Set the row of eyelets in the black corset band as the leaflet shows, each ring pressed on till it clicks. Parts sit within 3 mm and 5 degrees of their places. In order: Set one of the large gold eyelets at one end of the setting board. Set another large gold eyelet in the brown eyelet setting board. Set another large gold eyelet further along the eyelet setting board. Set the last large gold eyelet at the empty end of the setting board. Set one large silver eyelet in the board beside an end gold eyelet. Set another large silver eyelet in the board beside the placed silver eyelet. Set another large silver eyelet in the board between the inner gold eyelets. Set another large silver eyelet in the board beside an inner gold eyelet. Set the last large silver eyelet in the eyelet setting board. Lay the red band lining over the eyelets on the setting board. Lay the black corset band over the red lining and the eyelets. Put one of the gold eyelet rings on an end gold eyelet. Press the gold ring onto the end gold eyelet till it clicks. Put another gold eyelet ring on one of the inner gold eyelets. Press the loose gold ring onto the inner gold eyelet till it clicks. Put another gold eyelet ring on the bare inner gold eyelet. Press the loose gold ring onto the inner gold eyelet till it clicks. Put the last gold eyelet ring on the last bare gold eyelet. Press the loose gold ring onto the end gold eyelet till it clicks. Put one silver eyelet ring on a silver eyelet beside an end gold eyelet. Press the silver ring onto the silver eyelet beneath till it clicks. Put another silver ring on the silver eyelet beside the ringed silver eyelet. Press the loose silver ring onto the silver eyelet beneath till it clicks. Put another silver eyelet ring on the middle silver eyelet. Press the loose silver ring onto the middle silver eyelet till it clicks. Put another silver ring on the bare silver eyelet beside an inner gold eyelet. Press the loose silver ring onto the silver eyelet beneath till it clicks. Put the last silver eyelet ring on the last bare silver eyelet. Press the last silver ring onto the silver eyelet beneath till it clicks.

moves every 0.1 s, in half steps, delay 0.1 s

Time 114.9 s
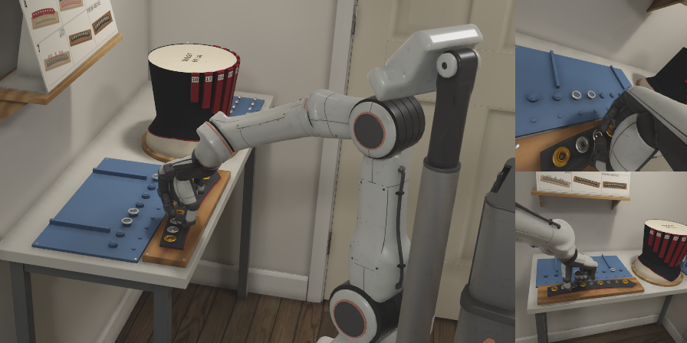C527 R472736653499600500444500583002t525549654i526583656m509562600r486557589l470556580e567634559

R472482496500492500500m500500503r500500503l500500503
R449490497500488500500t500498500m500500502r500501502
R431496499500484500500l500500502
R423498499500484500500
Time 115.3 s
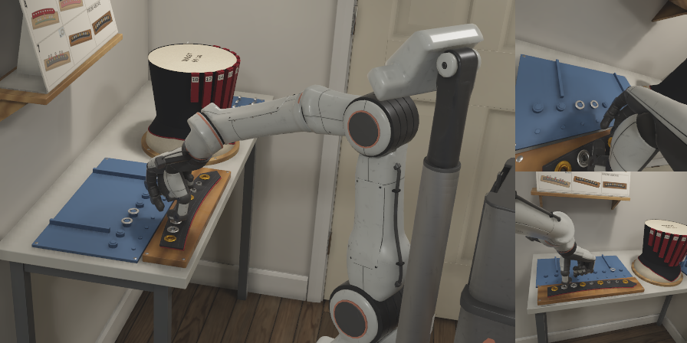C527 R464733653500600500439500579012t524542654i525590657m509562605r486557593l470555584e564634560

R420504497500484500500
R423508497502484501500
R439510498501486503500
R461512498501490503500
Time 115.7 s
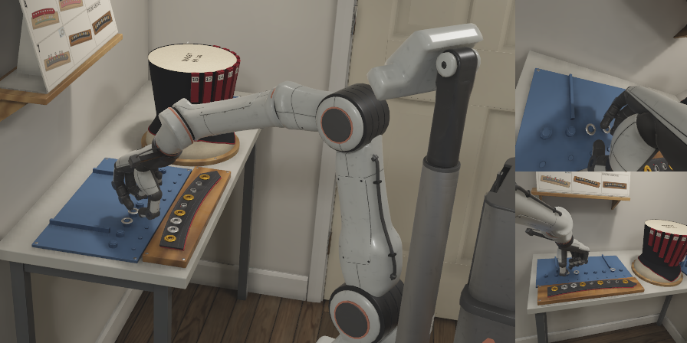C527 R447734654501600500429501571012t524543654i525590657m509562606r486557594l470555585e554635568

R481510497501494503500
hold
R501500496501500503500
R502500497
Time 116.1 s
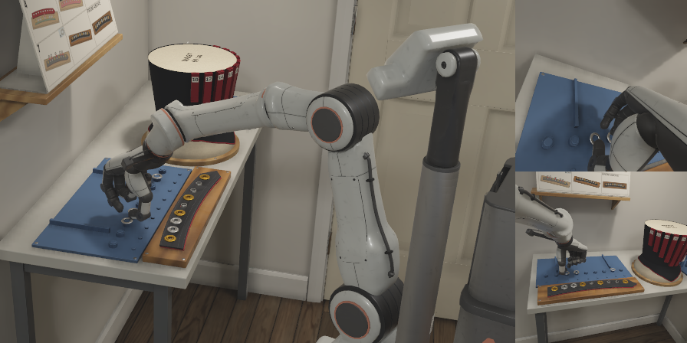C527 R443735654500600500427500568012t524543654i525590657m509562606r486557594l470555585e550637571

R502502497
R501512496
R502522494
R502522494
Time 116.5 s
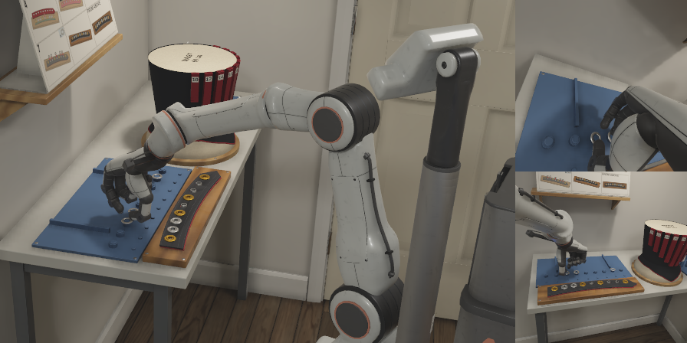C527 R444737654500600500427500568012t524543654i525590657m509562606r486557594l470555585e550637571

R501516496t500503500i500497500
Rt500505500i500495500
R501506496t500505500i500495500
Ri500495500
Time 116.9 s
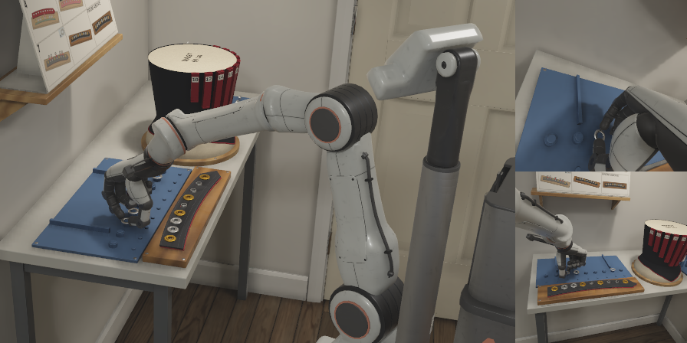C527 R444740654500600500427500568006t524547654i525586657m509562606r486557594l470555585e549637572

Rt500497500i500499500
Rt500500499i500498499m500500499r500500499l500501499
Rt501502499i501497498m500500496r499500496l501501497
R501500498t501504499i501496498m500499495l501501496
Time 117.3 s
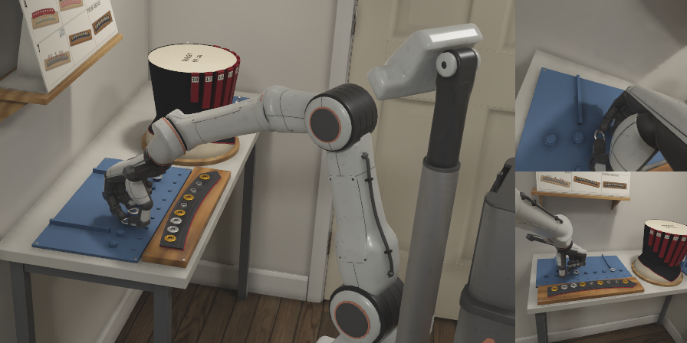C527 R444740654500600500427500568006t524546654i525585656m509562604r486558592l470556584e549637572

R503488499i501496499m500500495r500500496l501501496
R509476501t500505498i500495498m500500495r500500496l500500496
R528476512t500506498i501494498m500500495r500501496l500501497
R552484527m500500496r500501496l501501497
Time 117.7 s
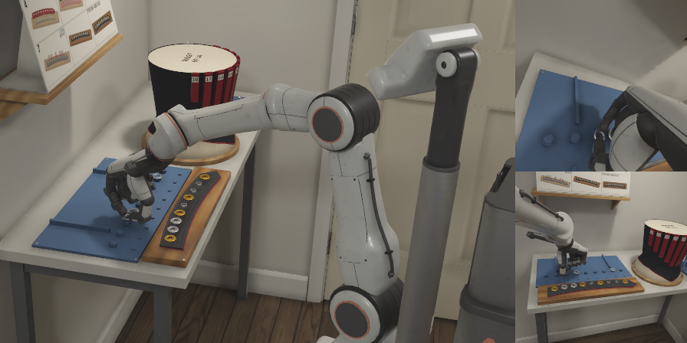C527 R445736655500600500427500568005t525546654i525584656m509561598r486557587l470556579e550637571

R573492542m500500496r500501496l501501497
R583498548m500500496r500501496l500501497
R588500549
R586502548m500501497r499501497l500501497
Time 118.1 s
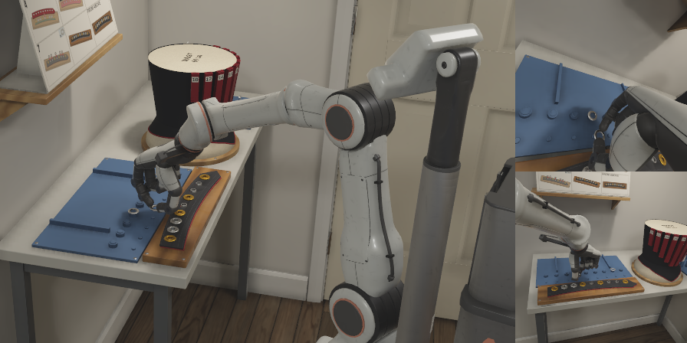C527 R461735664499600500427500568005t525546655i526584657m509561592r486559582l469558575e556635569

R565500536
R544500524m500502498r500502498l500501498
R522500510
hold
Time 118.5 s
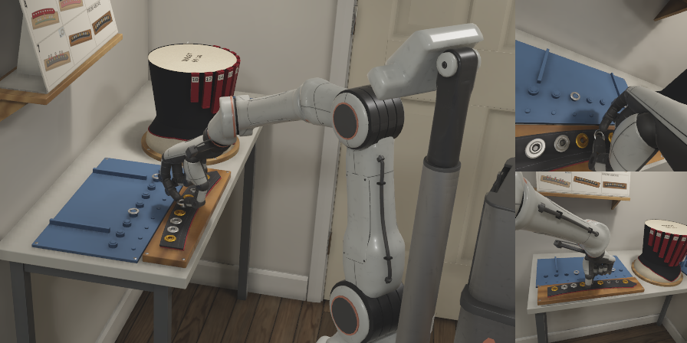C527 R474735672499600500427500568006t525546655i526584657m509563590r486560580l469559572e560635569

hold
hold
R501506498
R500512500
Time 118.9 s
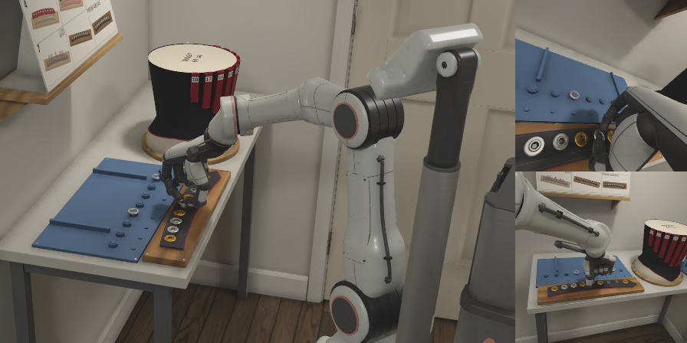C527 R474735672500600500427500568006t525546655i526584657m509564589r486561579l469560572e560635569

R501512498
R501508498
R501504496
hold
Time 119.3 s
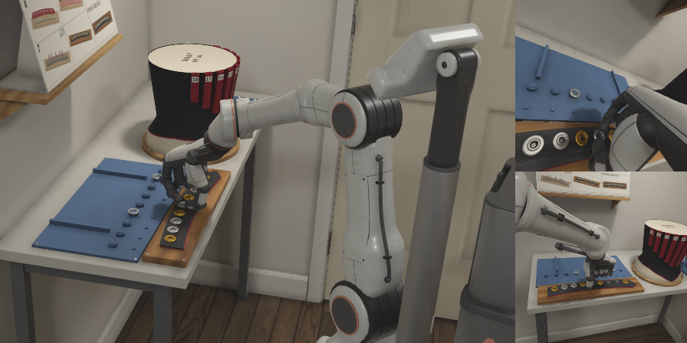C527 R474737672500600500427500568006t525546655i526584657m509564589r486561579l469560572e559635570

hold
hold
Rt500503499i500497499
Rt501500500i500499500
Rt500499500i500501500
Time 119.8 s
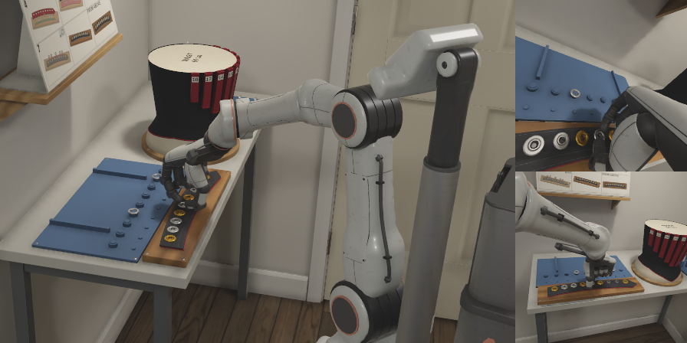C527 R474737672500600500427500568006t525546655i526584657m509564589r486561579l469560572e559635570

Rt500498500i500502500
Rt500497500i500503500
R501500498
Rt500499500i500503501
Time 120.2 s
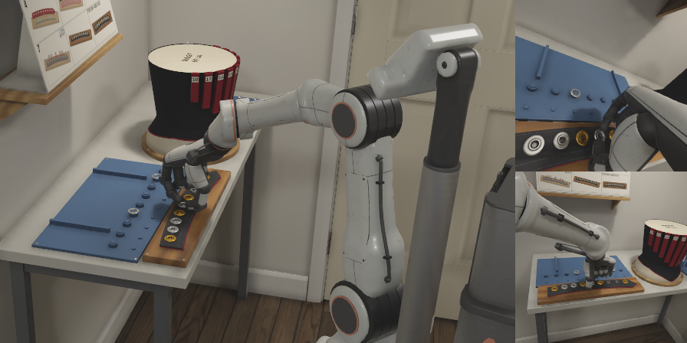C527 R474737672500600500427500568009t525544655i526586656m509564589r486561579l469560572e559635570

Rt500501500
R501496496
R501490496
R502488497t500506500i500495500m499498516r500496514l501496513
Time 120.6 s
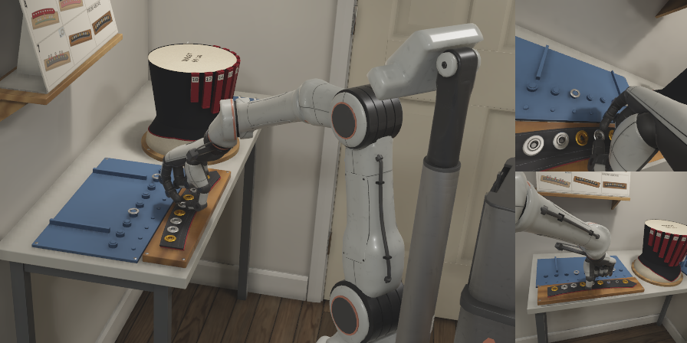C527 R474737672500600500427500568010t525544655i526588657m509564589r486561579l469560572e559635570

R504492498
R504496498
Rt500500499i500498499l501500502
R501502498t500500499i500497498m500501497r500501498l501501497
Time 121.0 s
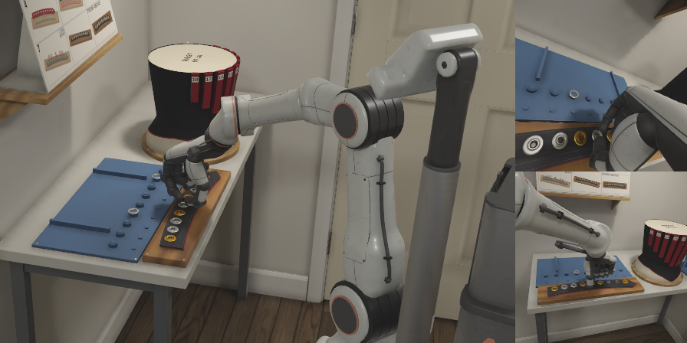C527 R475735672500600500427500568001t525550655i526583657m508561605r486557593l470555585e560635569

R501506498t500501500i500499500m500501501r500500501l501500500
R502514497t500501500i500498500m501500500r500501500l500500499
R501522496i500500501m500500502r500500502l500499501
R501532496m500500501l500500501
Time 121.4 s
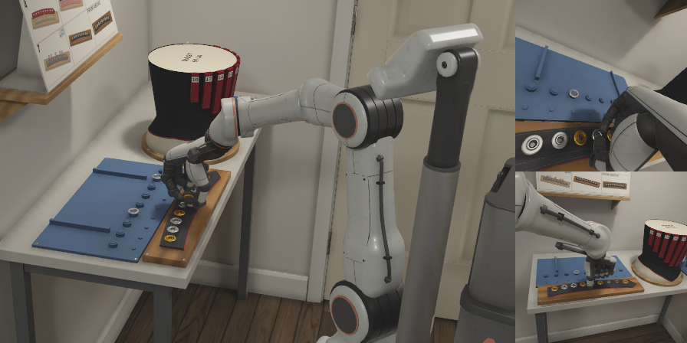C527 R475736672499600500427499568000t525550654i526581655m509562604r486557593l470556584e560635570

R502540494t499501501i499502502
R503542492i499501502r500500499l500500499
R504540493t500501502m500500496r500500496l500501497
R504540493l501500496
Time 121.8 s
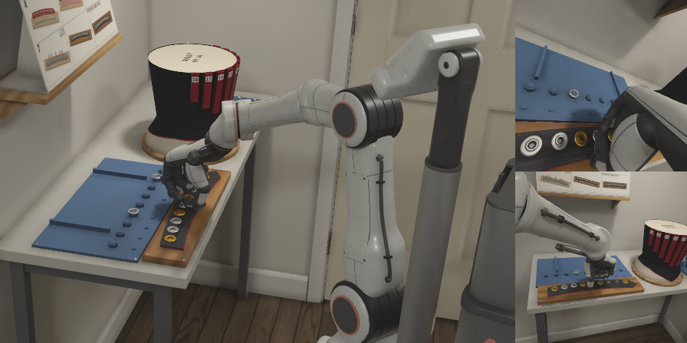C527 R474737673499600501427498568000t524551652i526580653m509562605r486557593l470555584e559635570

Rm500500495r500500496l501501496
Rm500500496r499501497l500501497
R506526492t500500503i499502503m500500498
R506502492t500497503i499506503m500500502r500500502l500499502
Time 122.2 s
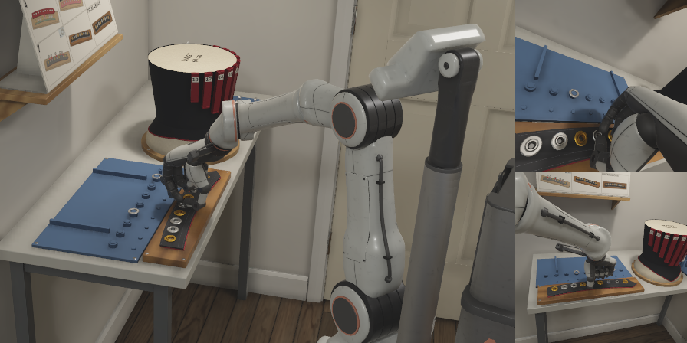C527 R474737673499600501427498568000t524550652i526579653m509562599r486557588l470557579e559635571

R503486492t500493503i498510503m500499505r500500503l501498504
R500478493t500492502i498510503m500499505r500499504l501498504
R484478492i499506501m500500503r500500503l500500503
R460486488m499501502r500500502
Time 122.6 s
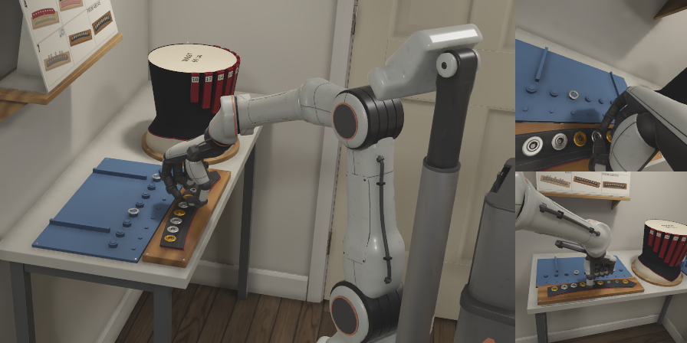C527 R474734672500600500427500568010t524544654i525589657m509561604r486557592l470555583e560635569

R438494481
R426498477r500500501
R422500477m500500501
R420504476
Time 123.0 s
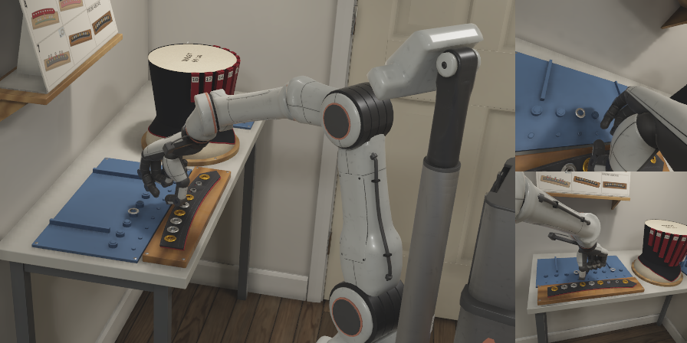C527 R460733669500600500427500568012t524543654i525591657m508562605r486557594l469556584e556636572

R428508478
R448512484
R471512490
hold
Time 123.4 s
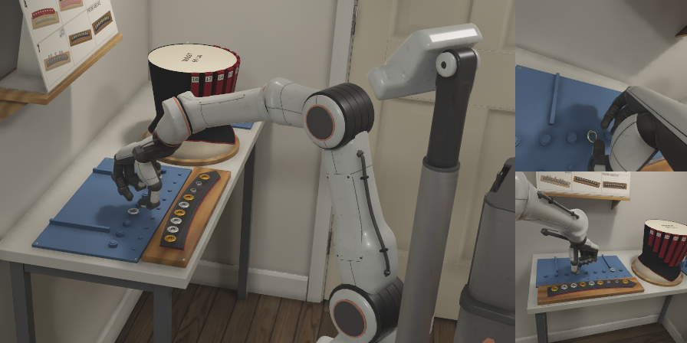C527 R447735666501600500427501568012t524543655i525591657m509561606r486557594l469556584e549638576

hold
R502500497
hold
R501506496
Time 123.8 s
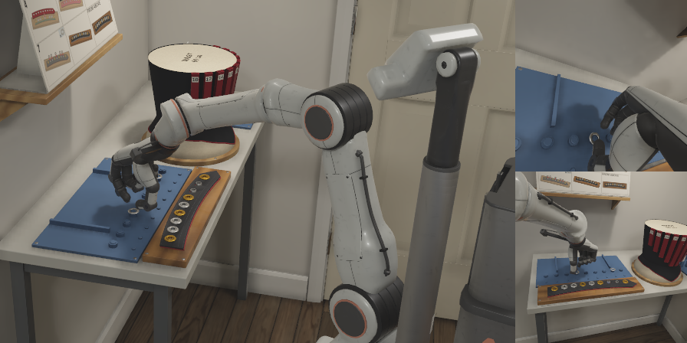C527 R446735666500600500427500568012t524543655i525591657m509561606r486557594l469556584e548638576

R501516496
R502522494
R501520496
R501514496t500505500i500495500
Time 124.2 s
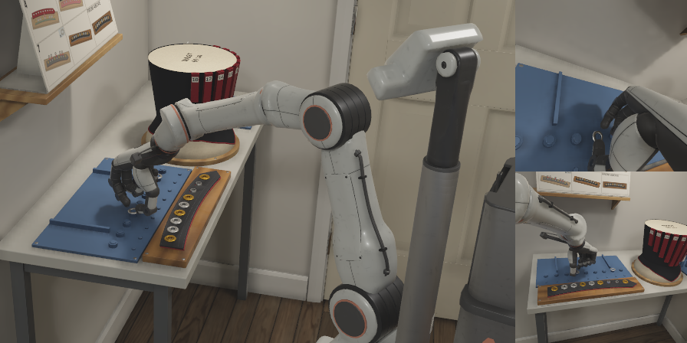C527 R446738665500600500427500568012t524543655i525591657m509561606r486557594l469556584e547638576

hold
Ri501495500
Rt500502500i501494500
R501502498t500502500
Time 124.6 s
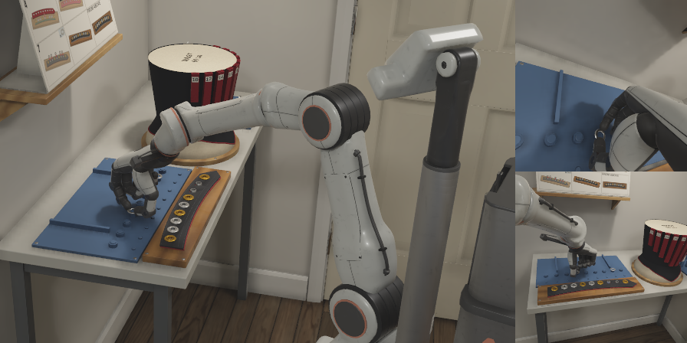C527 R446740665500600500427500568005t524547655i525587657m509561605r486557594l469556584e547639577

Rt500499500i500499499
Rt500501498i500497497m500500498r500500498l501500498
R502496497t500502498m500500495r500500496l501501496
R504482498t500504499i500496499r500500496
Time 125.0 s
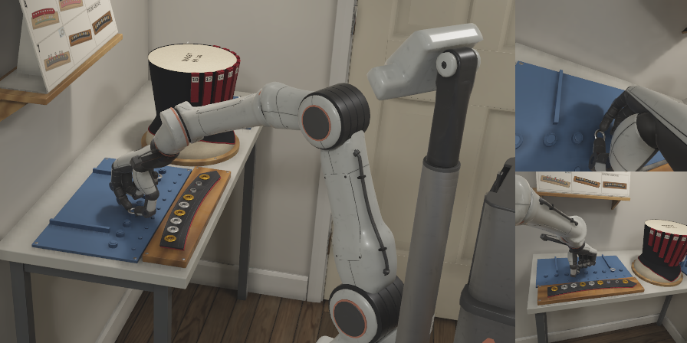C527 R446740666500600500427500568005t524546654i525585656m509562604r486557593l470556583e547639577

R514474507t501505499m500500495r500500496l500501496
R533478522t501505498i501495498m500500495r500500496l500501497
R550488536t501506498i501494498m500500496r500501496l500501497
R564494548t500507497i501493497m500500496r500501496l501501497
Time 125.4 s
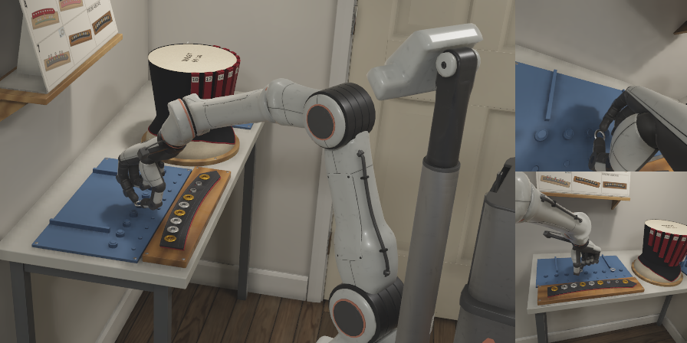C527 R451735669500600500427500568005t525547655i525585657m509562597r486557587l470557578e549638576

R571500552m500500496r500501496l501501497
R572500555m500500496r500501496l500501497
R572500555t500506497m500501496l500501497
R570500554r499501497
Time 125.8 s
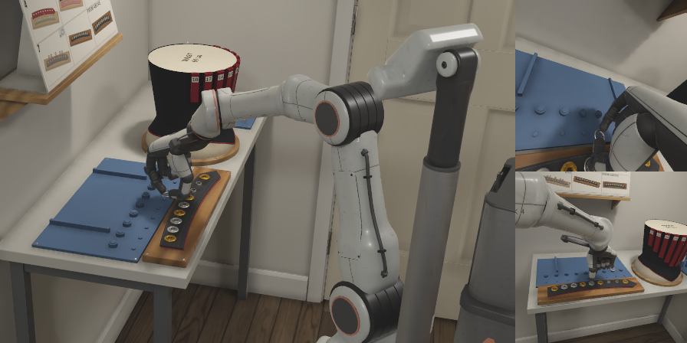C527 R466735681499600500427500568005t524547655i525585657m509562592r486558582l469559574e553637578

R563502547m500502498r499502498
R545502533
R527500518
hold
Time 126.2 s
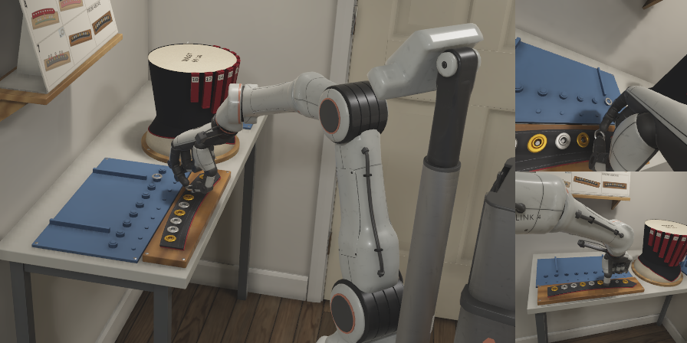C527 R478735690499600500427500568006t524547655i525585657m509564589r486560580l469559573e555638581

R502500497
hold
hold
R501506496
R502512497
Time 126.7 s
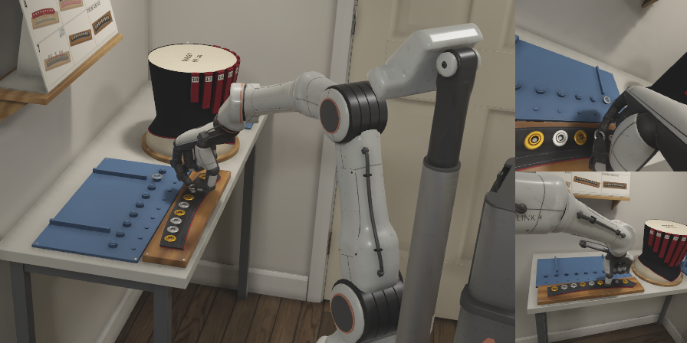C527 R479735691500600500427500568006t524547655i525585657m509564589r486560580l469559573e556638581

R502512497
R501506498
R499502497
hold
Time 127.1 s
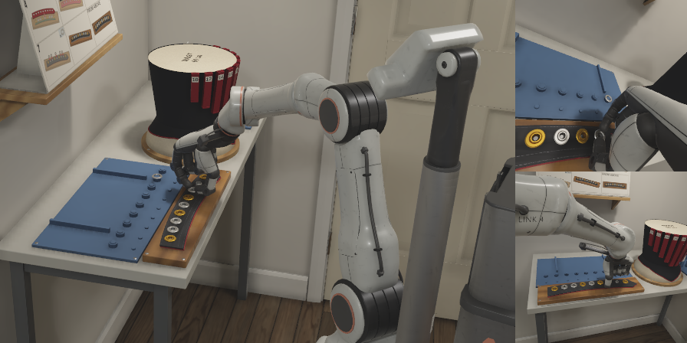C527 R479737691500600500427500568006t524547655i525584657m509564589r486560580l469559573e555638582

hold
Rt500505498i501495498r500501499
Rt500502499i500498499
R502500497t500499500i500501500r500499500
Rt500498500r500499500
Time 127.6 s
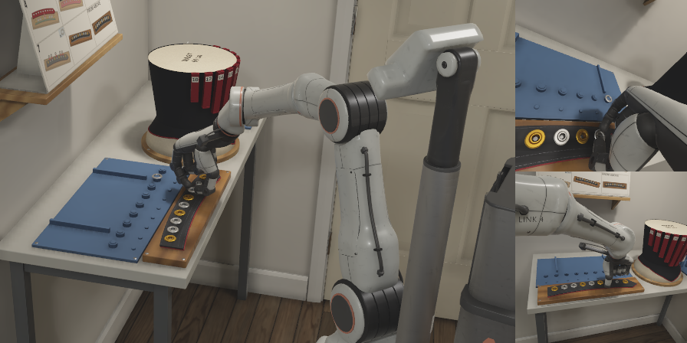C527 R479737691500600500427500568006t524547655i525584657m509564589r486560580l469559573e555638582

Rt500498500i500502500
Rt500498500i500503500
hold
hold
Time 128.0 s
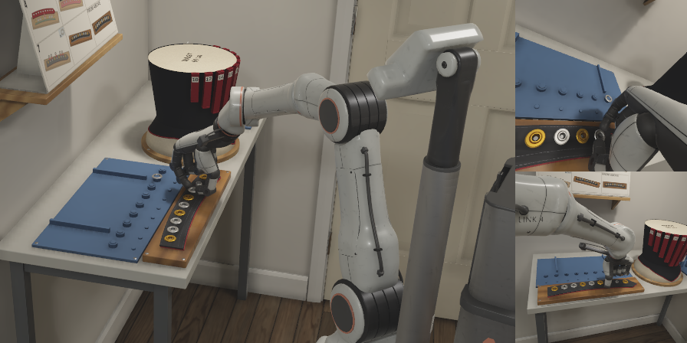C527 R479737690500600500427500568009t524545655i525586657m509564589r486559580l469559573e555638581

hold
R501492498
R501486498t500504500i500497500m500498516r500498514l501496512
R504488498t500507500i500495500
R505496496
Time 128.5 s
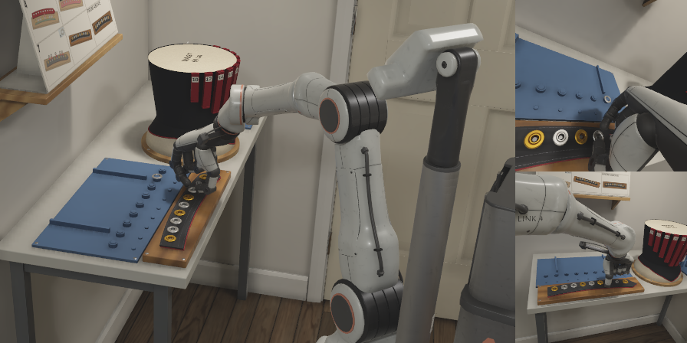C527 R479736691500600500427500568009t524545655i525587657m509562594r486558584l470557576e555638581

R504500498t500501499i500499499r500500502l500500502
R501502498t500500499i500498499m500500497r500500497l500501497
R499506497t500497500i500499500m500500501r499500500l500501500
R501508496t501500500i500498499m500500499r500500499l500500499
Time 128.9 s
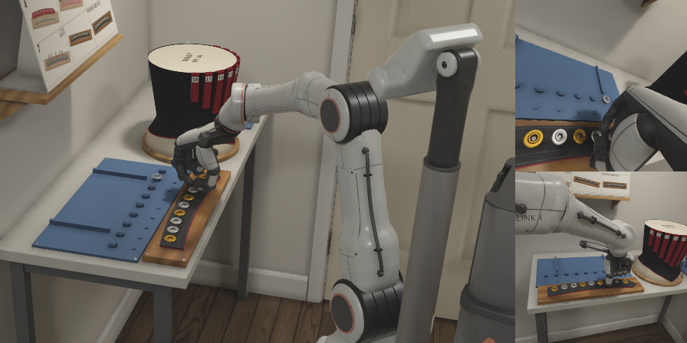C527 R479735691500600500427500568002t524550654i525584656m509562604r486557593l470555584e556638581

R502516497t500501500i500498499m500500497r500501498l501500498
R502524497t500501500i500499500m500501501r500500501l501500501
R502534497t500501500i500499501m499500500r499500500l501500500
R503540495m500500498r500500498l500500498
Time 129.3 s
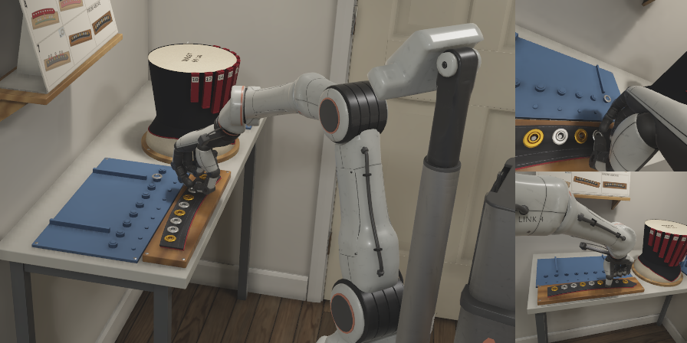C527 R479737691500600501427499568001t525550653i526582655m509562602r486558591l470556582e555638582

R504540493m500500496r500500496
R504538493m500500496r500501496l500501497
R504538493
hold
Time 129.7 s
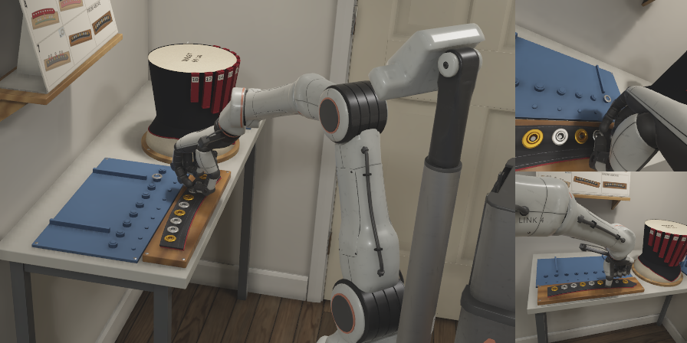C527 R479737691499600501427498568001t525549651i526581653m509562599r486558588l469557580e555638582

R504534493t500501502i500500502m500500499r500500499l501500499
R504514493t500500501i500500501m500501500r500499500l501500500
R504492493t500499500i500501500m500500501r500500501l500500501
R502480494t500498500m500500501
R496474499t500497500i500502500
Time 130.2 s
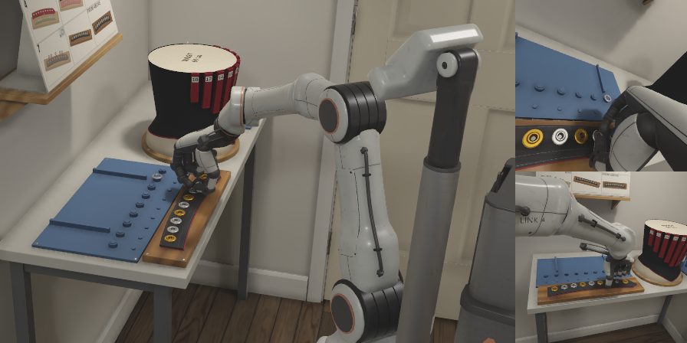C527 R479737691500600500427500568002t525549652i526582654m509562598r486558588l470557579e555638582

R477480516t500496501i499506501m500500503r500500503l500499502
R456488533t500496502i499507502l500500502
R441496545t500497502i499505502m500500503r500500503l501500502
R432500551i499503502m500500503r500500503l501500502
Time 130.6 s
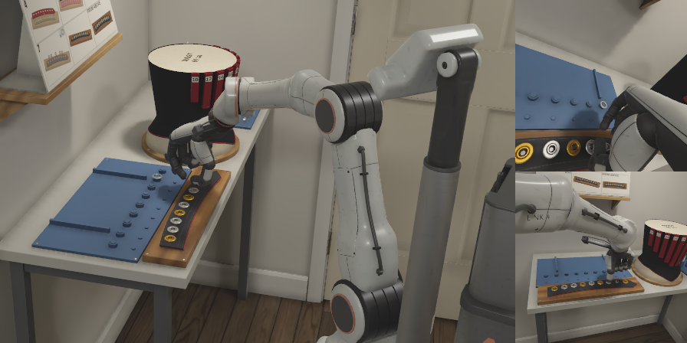C527 R474733695500600500427500568009t525545653i526587655m509562601r486558590l469556582e553640585

R430504552t500499501m500500503
R431508550r500499502l500499502
R448510538
R466512526m500500501
